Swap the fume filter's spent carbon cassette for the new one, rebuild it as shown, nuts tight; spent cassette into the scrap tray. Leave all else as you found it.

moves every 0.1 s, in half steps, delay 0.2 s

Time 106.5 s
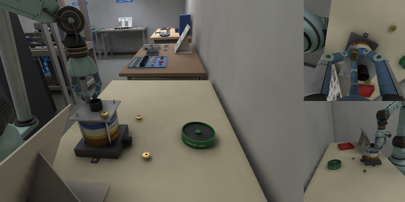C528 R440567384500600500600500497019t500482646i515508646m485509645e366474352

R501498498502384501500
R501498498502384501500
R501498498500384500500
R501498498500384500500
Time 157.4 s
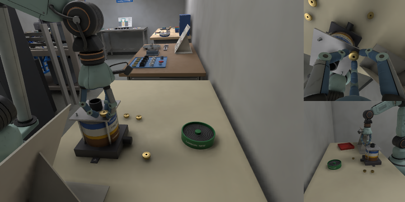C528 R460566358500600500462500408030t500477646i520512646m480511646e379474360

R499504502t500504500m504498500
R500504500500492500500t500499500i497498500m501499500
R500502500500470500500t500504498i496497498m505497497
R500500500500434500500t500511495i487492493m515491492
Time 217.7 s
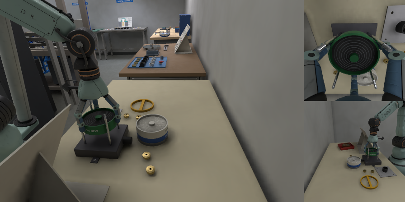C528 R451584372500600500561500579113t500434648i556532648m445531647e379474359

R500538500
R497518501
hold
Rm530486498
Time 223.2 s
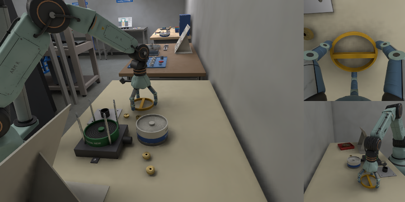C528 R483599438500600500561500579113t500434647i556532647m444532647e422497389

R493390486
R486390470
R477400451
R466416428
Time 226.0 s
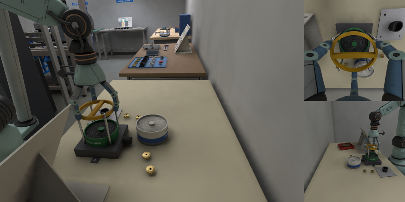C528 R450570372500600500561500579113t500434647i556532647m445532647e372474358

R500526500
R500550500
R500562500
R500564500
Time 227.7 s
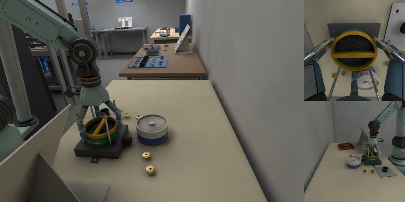C528 R451582372500600500561500579123t500429647i560534647m441534647e377474358

R512404503
R528420504t500498500i502501500m498501500
R560452510
R590482516i501501500
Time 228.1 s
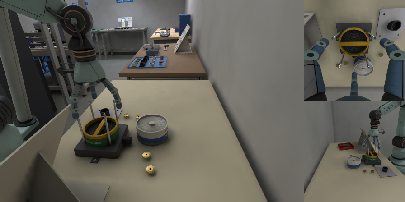C528 R452562372501600500561500579135t500424647i566538647m435537647e371473357

R616498520
R626506523
R623526523
R613550521
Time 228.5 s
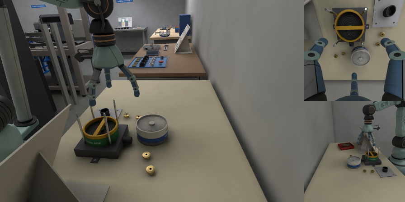C528 R472558376499600500561501579139t500422647i567539647m433538647e393477361

R584578514
R554600509
R527596503
R509576501
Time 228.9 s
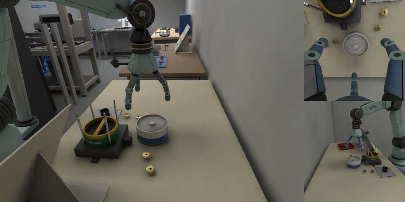C528 R493570379499600500561501579139t500422647i567539647m433538647e413486365

R502546501
hold
hold
hold
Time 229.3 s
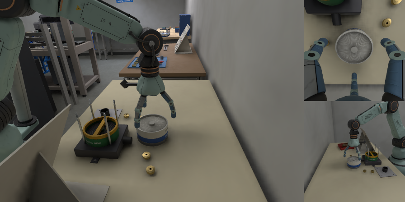C528 R496584380500600500561501579139t500422647i567539647m433538647e417488366

R500522500
R500542500t500506500i495497500m505497500
R500550500t500512500i490494500m511494500
R498546499t500511500i490494500
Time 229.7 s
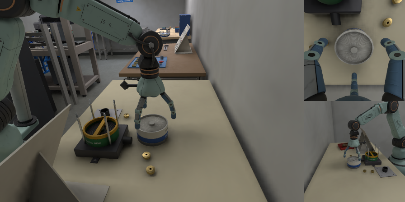C528 R496587380500600500561500579139t500422647i567539647m433538647e419489366

R500530500t500508500i490494500m510495500
Rt500503500i496498500m504498500
Rt500498501i494497501m506497501
Rt500508502i482490501m518490501
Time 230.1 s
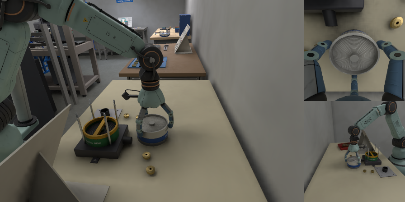C528 R496594380500600500561500579116t500433647i557533646m444532646e421490366

Rt500519502i471483499m529483499
Rt500522501i469483498m531483498
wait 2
R498498499
R500486500
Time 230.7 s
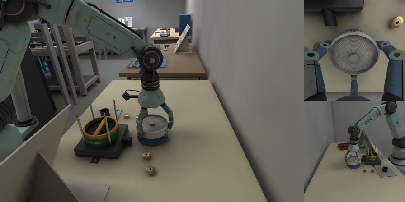C528 R496594380500600500561500579113t500433648i556531647m445531647e421490366

R500468500
R500440500
R496414499
R489398498
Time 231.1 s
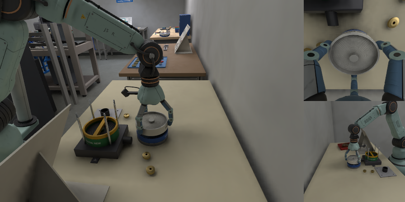C528 R496588380500600500561500579113t500433648i556531647m445531647e418489366

R479396496
R461400494
R440410490
R414438485i470482498m530483498
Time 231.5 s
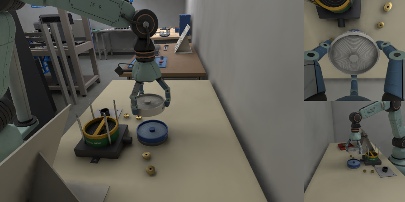C528 R491566379501600500561500579113t500433648i556531647m445531647e407483364

R396466480
R386486478
R384496480
R404500483
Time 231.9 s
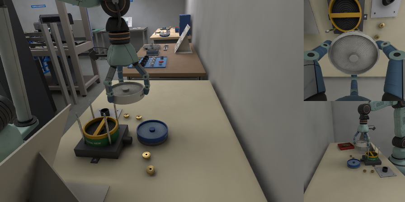C528 R470557375501600500561500579113t500433648i556531647m445531647e386475360

R425504487
R447516489
R466524494
R483518496
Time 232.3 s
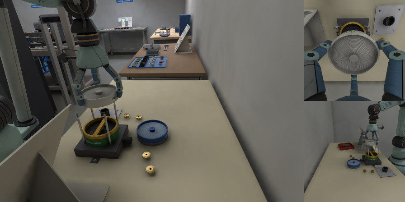C528 R452558372501600500561500579113t500433648i556531647m445531647e370473357

hold
hold
R500500500
hold
R500506500
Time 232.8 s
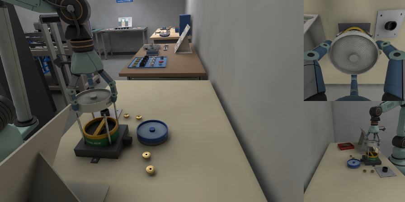C528 R450560372500600500561500579113t500433648i556531647m445531647e369473357

R502514501
R502524501
R502530501
R500530500
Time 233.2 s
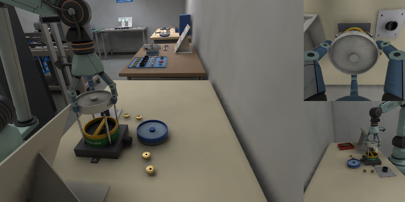C528 R451563372500600500561500579113t500433648i556531647m445531647e370473357

R500524500
R498514499i470481498m529482498
hold
hold
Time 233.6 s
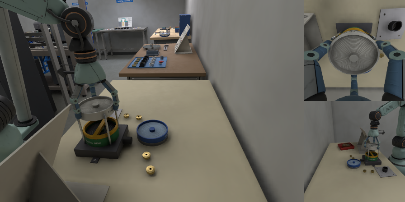C528 R450569372500600500561500579113t500433648i556531647m445531647e372473357

hold
R500520500
R500542500
R500554500
R500554500
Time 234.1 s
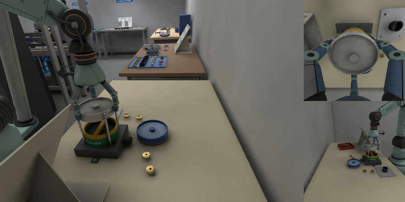C528 R450572372500600500561500579113t500433648i556531647m445530647e373474358

R500544500
R500530500
R500514500
hold
